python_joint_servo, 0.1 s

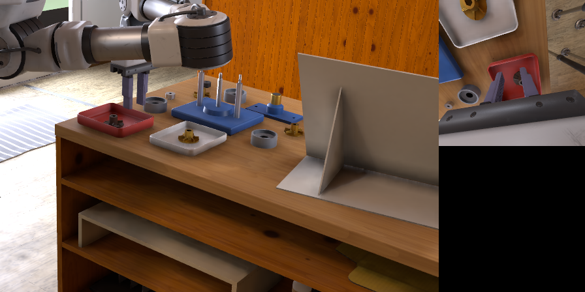R joints 46 98 -84 138 100 -88 -23, 531 130 72, 0 0 -100, -90 -43 0, 32. Torso joints 579. Base. Camera -37 -1320 608, 44 81 -38, 89 -45 7
arm.servo_j([0.801, 1.715, -1.472, 2.412, 1.746, -1.527, -0.405])
arm.gripper.move(0.032)
torso.move(0.579)
base.move(0.000, 0.000, 0.000)

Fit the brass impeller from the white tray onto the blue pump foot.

arm.servo_j([0.930, 1.712, -1.465, 2.327, 1.754, -1.549, -0.635])
torso.move(0.577)
